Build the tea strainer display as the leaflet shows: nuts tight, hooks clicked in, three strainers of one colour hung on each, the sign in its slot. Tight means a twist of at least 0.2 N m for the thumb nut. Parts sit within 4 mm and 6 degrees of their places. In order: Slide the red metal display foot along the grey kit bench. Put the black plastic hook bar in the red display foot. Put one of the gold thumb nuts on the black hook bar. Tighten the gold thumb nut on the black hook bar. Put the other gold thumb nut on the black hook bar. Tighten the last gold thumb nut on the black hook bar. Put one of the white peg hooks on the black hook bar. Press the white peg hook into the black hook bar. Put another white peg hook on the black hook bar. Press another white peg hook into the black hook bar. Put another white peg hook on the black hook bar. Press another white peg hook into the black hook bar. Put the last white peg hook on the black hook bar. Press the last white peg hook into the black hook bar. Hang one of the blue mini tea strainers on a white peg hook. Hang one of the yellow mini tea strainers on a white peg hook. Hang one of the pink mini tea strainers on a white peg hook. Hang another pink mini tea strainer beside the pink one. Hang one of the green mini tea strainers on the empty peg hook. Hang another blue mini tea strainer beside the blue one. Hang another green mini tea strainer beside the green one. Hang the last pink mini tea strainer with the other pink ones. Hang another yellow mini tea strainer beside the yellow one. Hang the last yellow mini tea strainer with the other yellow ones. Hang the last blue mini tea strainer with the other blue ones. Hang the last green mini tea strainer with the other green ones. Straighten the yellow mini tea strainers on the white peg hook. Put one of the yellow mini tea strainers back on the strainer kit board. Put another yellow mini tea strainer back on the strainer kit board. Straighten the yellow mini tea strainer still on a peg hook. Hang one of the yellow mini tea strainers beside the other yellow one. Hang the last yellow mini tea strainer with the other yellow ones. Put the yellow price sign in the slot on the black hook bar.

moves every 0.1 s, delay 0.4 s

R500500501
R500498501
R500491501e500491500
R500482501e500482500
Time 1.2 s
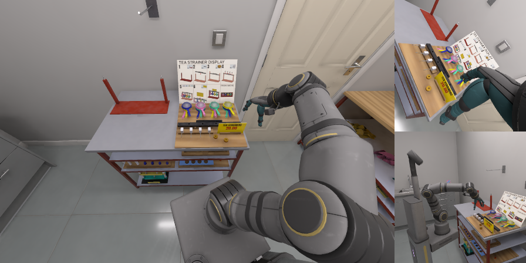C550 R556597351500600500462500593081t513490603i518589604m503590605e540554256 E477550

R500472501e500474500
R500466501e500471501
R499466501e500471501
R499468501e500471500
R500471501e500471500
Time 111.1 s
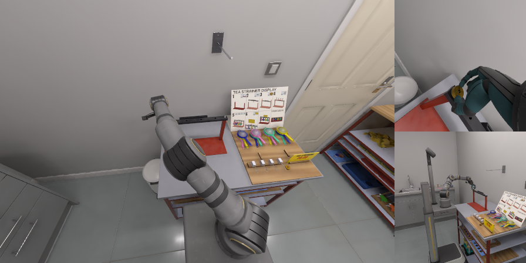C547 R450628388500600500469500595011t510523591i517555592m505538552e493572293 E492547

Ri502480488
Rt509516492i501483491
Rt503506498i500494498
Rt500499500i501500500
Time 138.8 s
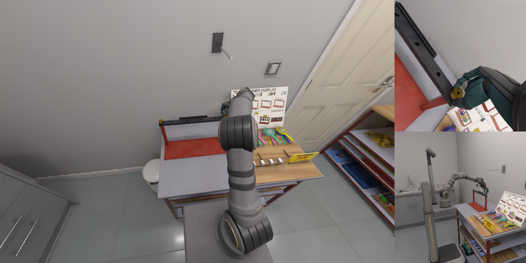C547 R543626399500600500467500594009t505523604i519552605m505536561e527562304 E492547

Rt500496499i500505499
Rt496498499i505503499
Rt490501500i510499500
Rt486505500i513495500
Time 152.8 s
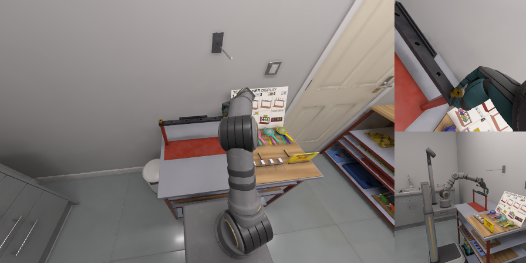C547 R543627399500600500467500594012t512521604i513554605m505536561e527562304 E492547

Rt489508500i510493500
Rt497509500i503492499
Rt505511499i496489498
Rt510512498i493487496
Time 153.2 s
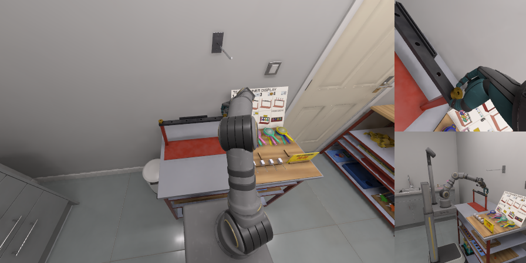C547 R543627399500600500467500594017t508518604i518558605m505536561e527561304 E492547

Rt511508499i494491497
hold
Rt511507499
Rt511508498i494493496
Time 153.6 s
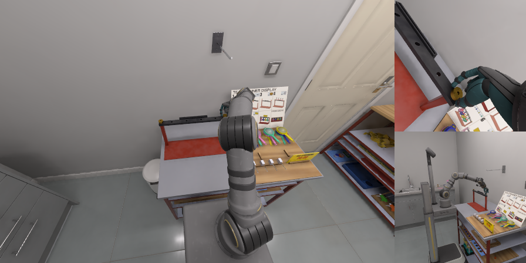C547 R543627399500600500467500594004t499526604i526549604m505536561e527561304 E492547

Rt512509497i494493496
Rt512510497i493492496
Rt511511497i494491497
Rt510512497
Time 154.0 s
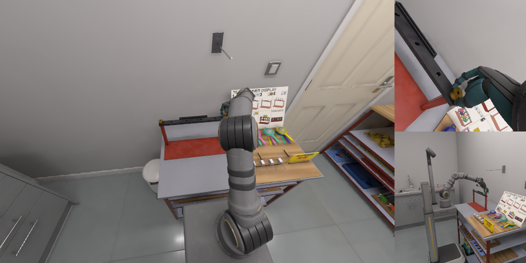C547 R543627399500600500467500594005t501525604i524548605m505536561e527562304 E492547

Rt509513497
Rt504500500i498501500
Rt502496500i499504500
Rt501495499i499505499
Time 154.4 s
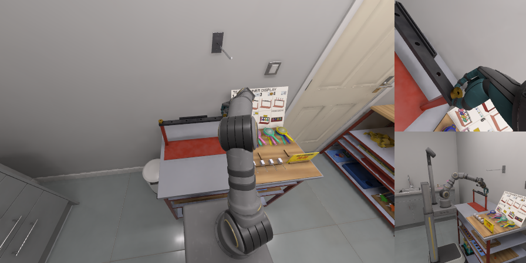C547 R542627399500600500467500594010t508522604i517553605m505536561e527562304 E492547

R500500500t497497499i503503499
Rt491500500i509500500
Rt486505500i513496500
Rt486507500i512494500
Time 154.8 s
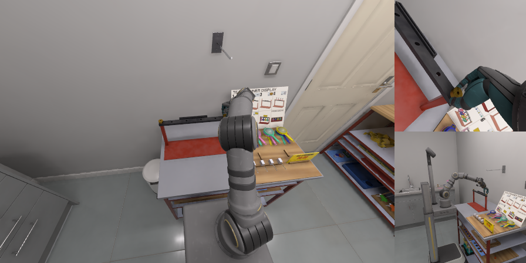C547 R542627399500600500467500594013t512520605i513555605m505536561e527562304 E492547

Rt493508500i506492500
Rt502510500i498490499
Rt509513499i494487497
Rt512509500i494490497
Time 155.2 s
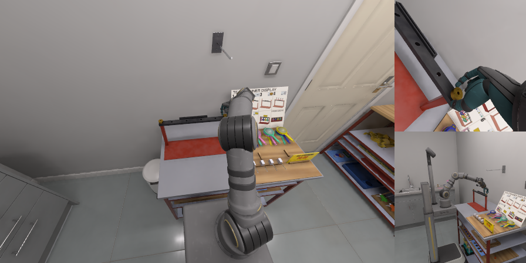C547 R542627399500600500467500594016t505518604i521557605m505536561e527562304 E492547

Rt511508499i495493497
Ri494493497
Rt510508498
Rt511509497i494493496
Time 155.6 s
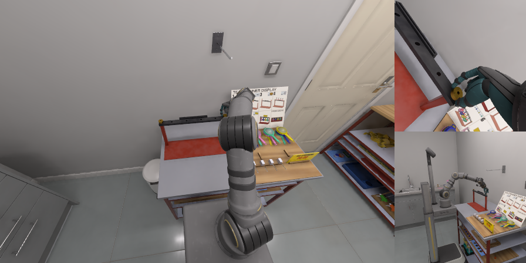C547 R543627399500600500467500595004t499526604i525548605m505536561e527562304 E492547

Rt511510497i494492496
Rt511511497i494492496
Rt510512496i495491496
Rt509513496
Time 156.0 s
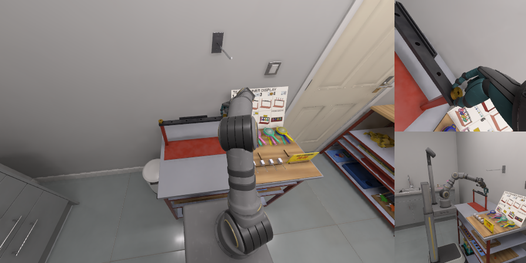C547 R542627399500600500467500594006t502524605i523549605m505536561e527561304 E492547

Rt504501499i497501500
Rt502498500i498503500
Rt501496500i499505500
Rt499497500i502504500
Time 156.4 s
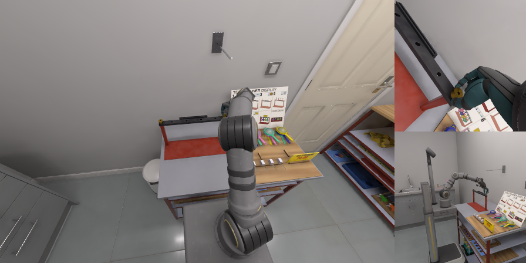C547 R542627399500600500467500594011t509521605i516553605m505536561e527561304 E492547

Rt493499500i507502500
Rt488503500i512497500
Rt486506500i513494500
Rt490508500i508493500
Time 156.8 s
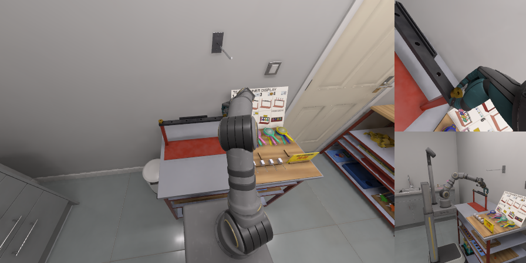C547 R542627399500600500467500594015t512519604i513556605m505536561e527562304 E492547

Rt498509500i501491499
Rt506512499i495488497
Rt510513498i493487496
Rt511508499i495492497
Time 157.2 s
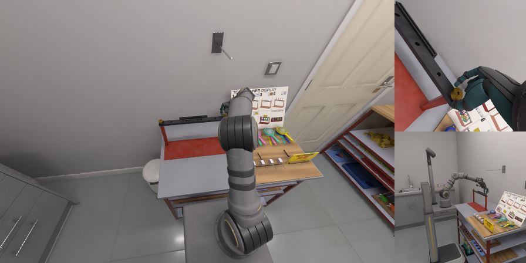C547 R542627399500600500467500594014t502519604i524556605m505536561e527562304 E492547

Ri495493497
Rt511508499i494493497
Rt511509498
Rt512509497i494493496
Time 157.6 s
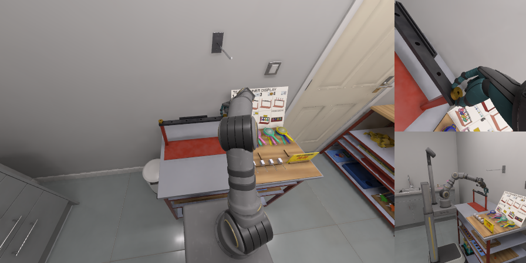C547 R543627399500600500467500595003t500526604i525548604m505536561e527562304 E492547

Ri494492496
Rt511511496i494491496
Rt510513496
Ri498490497
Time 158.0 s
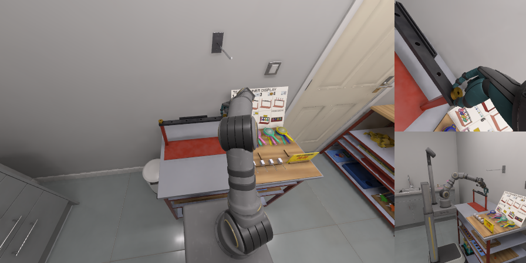C547 R542627399500600500467500594007t503524605i522550605m505536561e527562304 E492547

Rt503500500i498502500
Rt501496500i499505500
Rt499496500i500505500
Rt495497500i504503500
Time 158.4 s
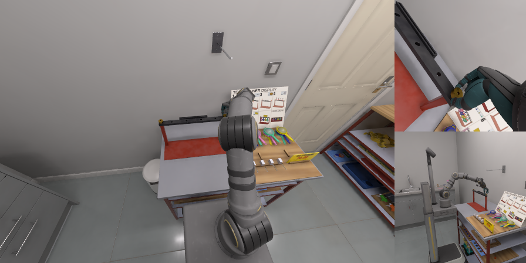C547 R542627399500600500467500594011t510521604i515553605m505536561e527562304 E492547

Rt489501500i510499500
Rt486505500i513495500
Rt487507500i511494500
Rt495509499i504492499
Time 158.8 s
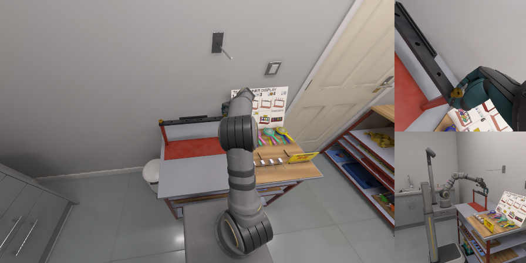C547 R542627399500600500467500594016t513518604i513557605m505536561e527562304 E492547

Rt504511499i498490498
Rt509513499i493487497
Rt511508500
Ri495492497
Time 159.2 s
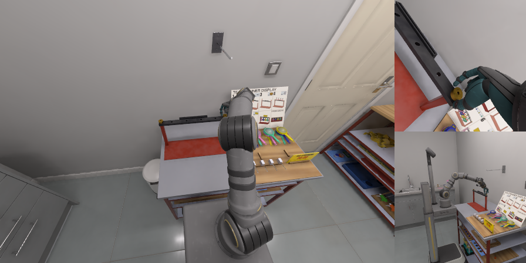C547 R542627399500600500467500594012t500521605i526555605m505536561e527562304 E492547

Rt511508499i495493497
Rt511508498i494493496
Rt512509497
Rt512509497i494492496
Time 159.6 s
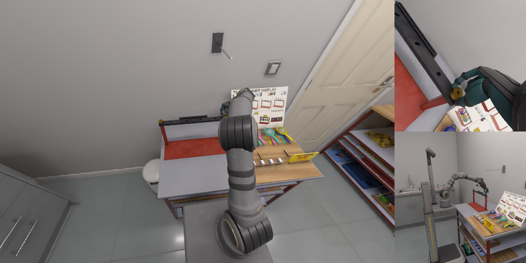C547 R543627399500600500467500595003t500526604i524548605m505536561e527561304 E492547

Rt512511496i495491496
Ri495490496
Rt510513496
Rt504500500i496501500
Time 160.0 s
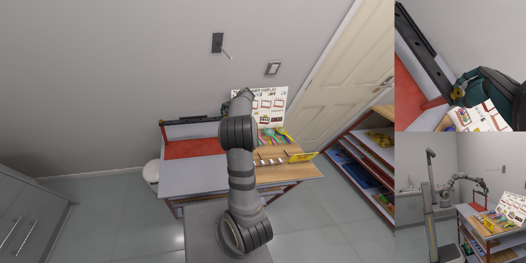C547 R542627399500600500467500594007t503524604i521551605m505536561e527562304 E492547

Rt503497500i498504500
Rt501496500i499505500
Rt499497500i503504500
Rt492499500i508501500
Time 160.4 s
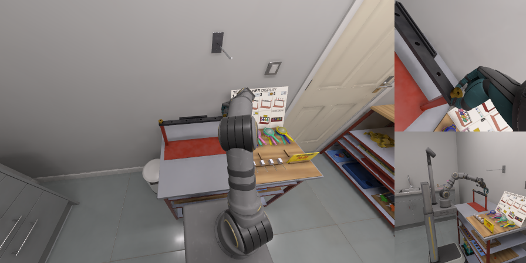C547 R542627399500600500467500594011t510521604i514553605m505536561e527562304 E492547

Rt487503500i513497500
Rt486507500i513493500
Rt492508500i508492500
Rt501510500i500490499
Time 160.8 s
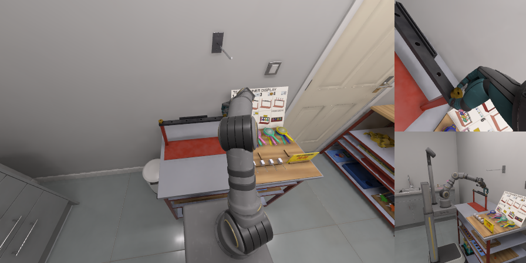C547 R542627399500600500467500594017t512518604i513558605m505536561e527562304 E492547

Rt508512499i494488497
Rt510513498i492488496
Rt510508499i494492497
Rt511508499i495493497
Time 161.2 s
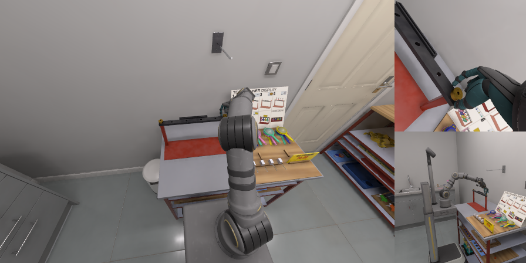C547 R542627399500600500467500594010t498522604i528553605m505536561e527562304 E492547

Ri495493497
Rt511509498i494493497
Rt512510497i494493496
Ri494492496
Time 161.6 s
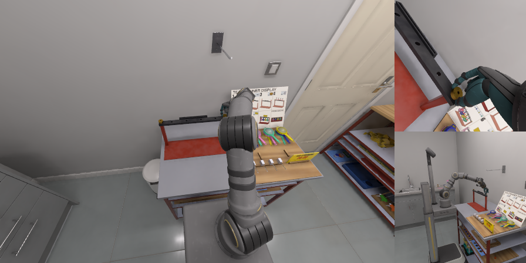C547 R542627399500600500467500594003t500526604i524548605m505536561e527561304 E492547

Rt511512496i495491496
hold
Rt508513496
Rt502499499i498503500
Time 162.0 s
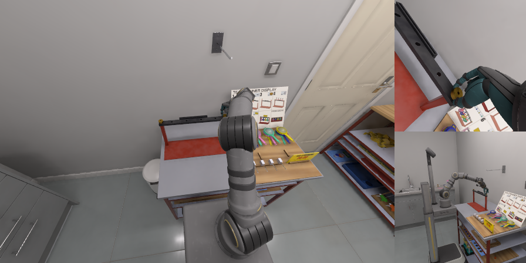C547 R542627399500600500467500594009t505522605i520551605m505536561e527561304 E492547

Rt501496500i499505500
Rt499496500i500505500
Rt494498500i505503500
Rt489502500i511499500
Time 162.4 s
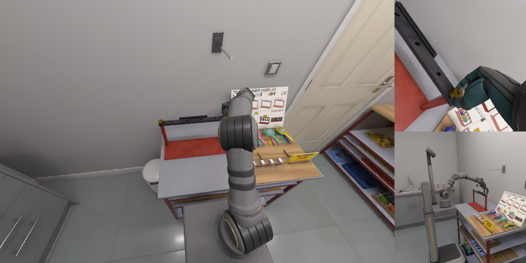C547 R543627399500600500467500594011t512521604i514553605m505536561e527562304 E492547

Rt486506500i514494500
Rt489508500i510493500
Rt497509500i503491499
Rt505511499i496489498
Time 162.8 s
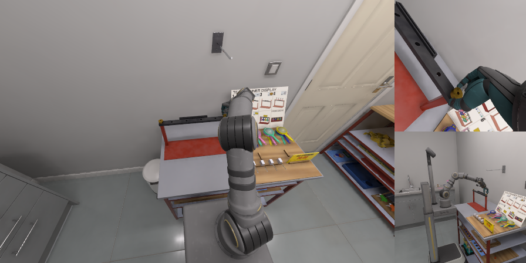C547 R542627399500600500467500594017t512517604i514558605m505536561e527562304 E492547

Rt510512498i493487496
Rt511508499i494491497
Ri495493497
Rt510508499i494493497
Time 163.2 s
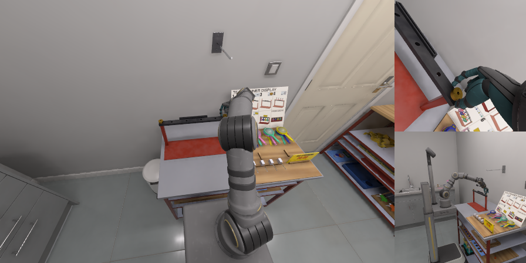C547 R542627399500600500467500594007t498524604i527552605m505536561e527562304 E492547

Rt510509498
Rt511510497i494493496
Rt511511497i494492496
Rt511511496
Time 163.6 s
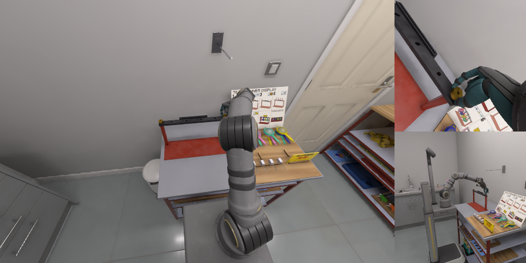C547 R542627399500600500467500594005t501525604i524548605m505536561e527561304 E492547

Rt510512496i496490496
Rt509513496
R501500500t503500500i497502500
Rt501497500i498505500
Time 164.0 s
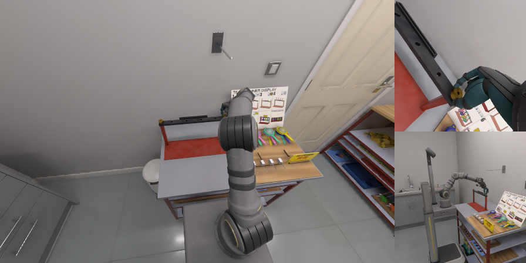C547 R542627399500600500467500594009t506522604i519552605m505536561e527562304 E492547

Rt500496500i499506500
Rt496497500i503503500
Rt491500500i509500500
Rt486504500i513496500
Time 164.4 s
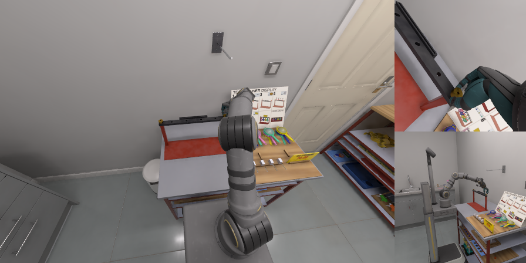C547 R542627399500600500467500594012t513521604i514554605m505536561e527562304 E492547

Rt487507500i512494500
Rt493508500i506492500
Rt502511499i499490498
Rt508513499i493487497
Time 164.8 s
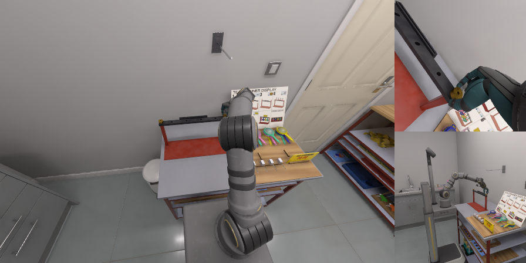C547 R543627399500600500467500594017t510517604i516558605m505536561e527562304 E492547

Rt511509499
hold
Rt511507499i495492497
Rt511508498i495492496
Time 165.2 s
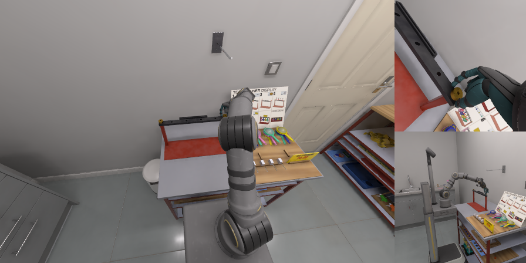C547 R543627399500600500467500594006t498525604i527550605m505536561e527562304 E492547

Rt511509498i494492496
Rt512509497i494492496
Rt512510497i494492496
Ri494491496
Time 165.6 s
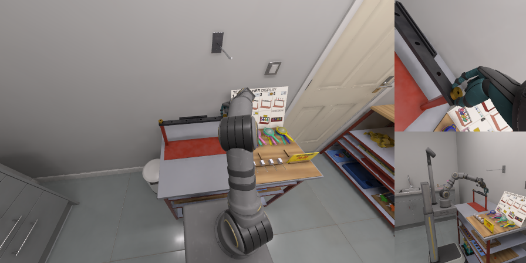C547 R543627399500600500467500594005t501525604i524549605m505536561e527562304 E492547

Rt510512496
Rt505500500i496501500
Rt503498500i498503500
Rt501496500i499505500
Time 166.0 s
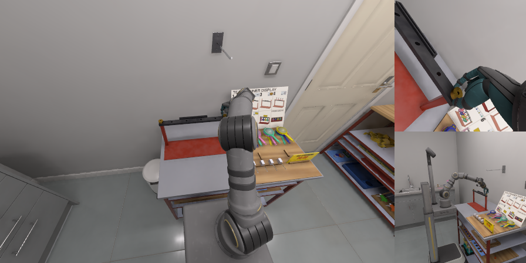C547 R543627399500600500467500594009t506522604i519552605m505536561e527562304 E492547

Rt499497500i502504500
Rt493499500i507501500
Rt488503500i512497500
Rt486506500i513494500
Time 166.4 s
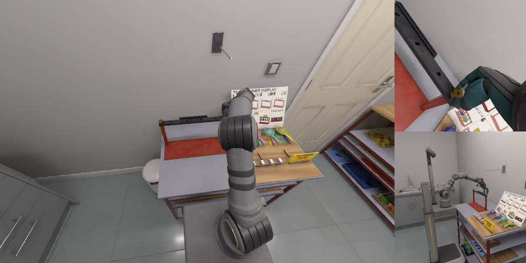C547 R542627399500600500467500594013t512520604i513555605m505536561e527562304 E492547

Rt491508500i509493500
Rt499509500i502491499
Rt507512499i495488497
Rt510513498i493487496
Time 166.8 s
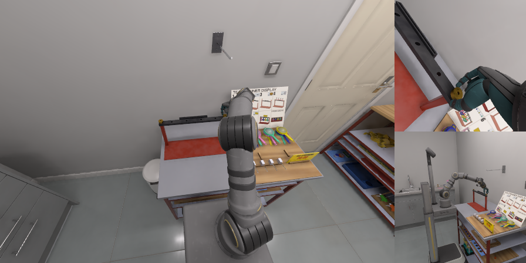C547 R542627399500600500467500594017t507518604i519558605m505536561e527562304 E492547

Rt511508499i494492497
hold
Rt511507499i494493497
Rt511509498i494493497
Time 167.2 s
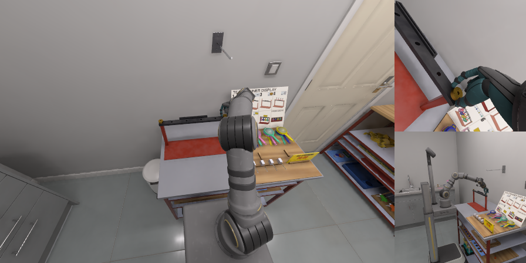C547 R543627399500600500467500595004t499526605i526548604m505536561e527562304 E492547

Rt512510497i494493496
Rt512510497i494492496
Rt511511496i495491496
Rt510512496i496490496
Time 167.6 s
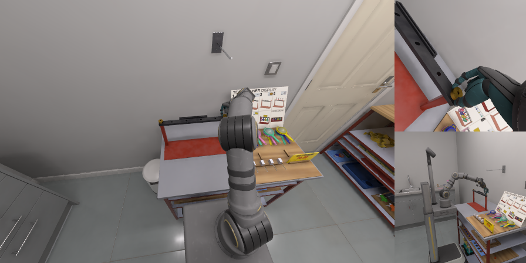C547 R543627399500600500467500594005t502524605i523549605m505536561e527562304 E492547

hold
Rt503499500i497502500
Rt501496500i498505500
Rt500496500i500505500
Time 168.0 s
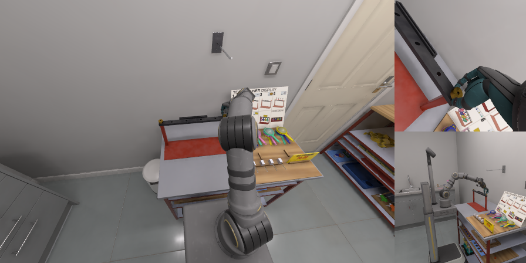C547 R542627399500600500467500594010t508522604i517553605m505536561e527562304 E492547

Rt496498500i505503500
Rt490501500i510499500
Rt486505500i513495500
Rt487507500i511494500
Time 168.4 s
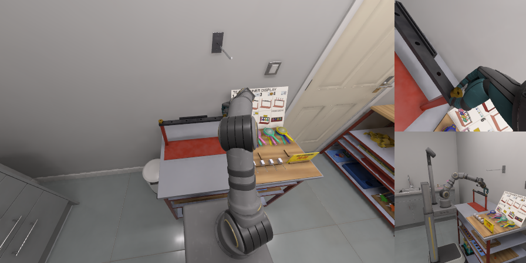C547 R542627399500600500467500594014t512520604i513556605m505536561e527562304 E492547

Rt495509500i505492500
Rt504511499i498490498
Rt510513499i493487497
Rt512509499
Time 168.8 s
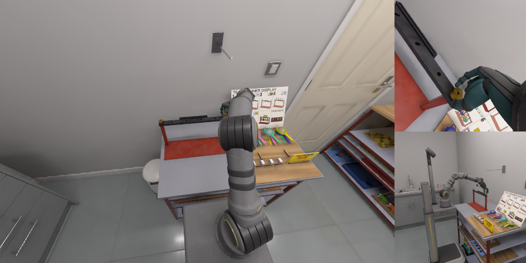C547 R542627399500600500467500594015t504519604i522557605m505536561e527562304 E492547

hold
Ri495493497
Rt510508498i494493496
Rt511509497i493493496
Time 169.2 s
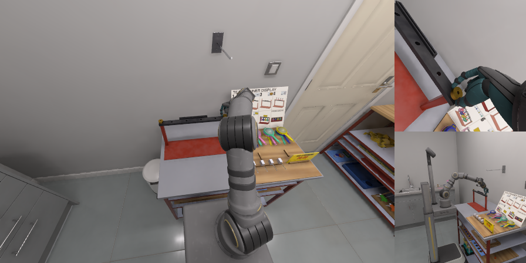C547 R543627399500600500467500595003t500526604i525548604m505536561e527562304 E492547

Rt512510497
Ri495491496
Rt510512496i495490496
Rt509513496
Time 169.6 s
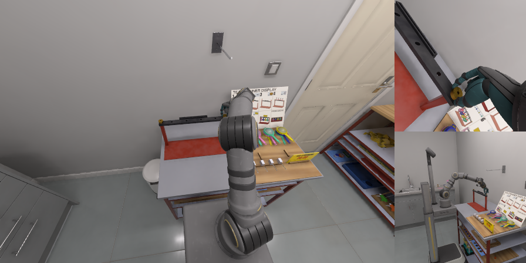C547 R542627399500600500467500594006t502524605i523549605m505536561e527562304 E492547

Rt504500499i497502500
Rt501498500i499504500
Rt500496500i500505500
Rt497497500i502504500
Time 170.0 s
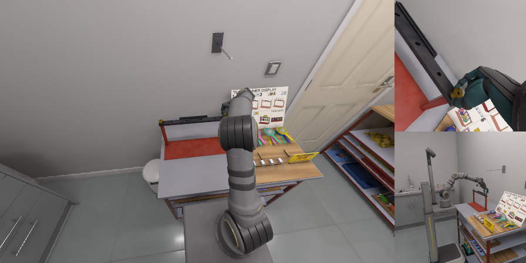C547 R542627399500600500467500594011t509521605i516553605m505536561e527562304 E492547

Rt492499500i508501500
Rt487503500i513497500
Rt486507500i513493500
Rt491508500i507492500
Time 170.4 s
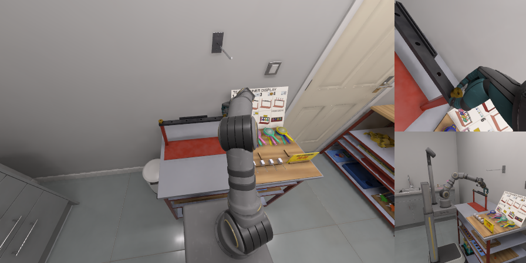C547 R543627399500600500467500594015t513519604i513557605m505536561e527562304 E492547

Rt500510500i500490499
Rt508512499i494488497
Rt510512498i493488496
Rt511508499i495492497
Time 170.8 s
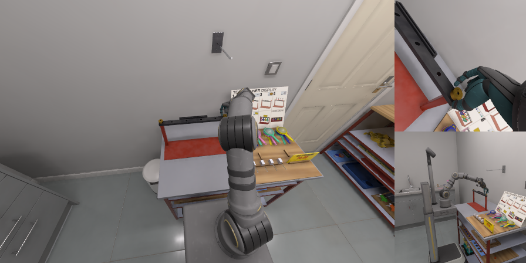C547 R543627399500600500467500594014t501519605i525556605m505536561e527562304 E492547

Ri495493497
Rt511508499i494493497
Rt511508498i493493496
Rt512509497i493492496
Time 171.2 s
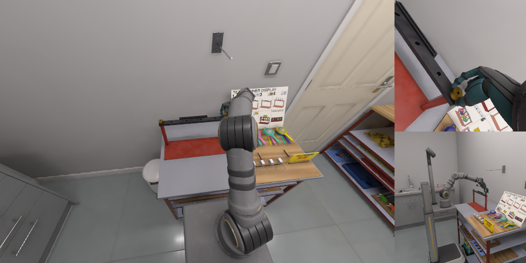C547 R543627399500600500467500594003t500527604i525548605m505536561e527562304 E492547

Rt512510497
Rt511511496i495490496
Rt510512496
hold
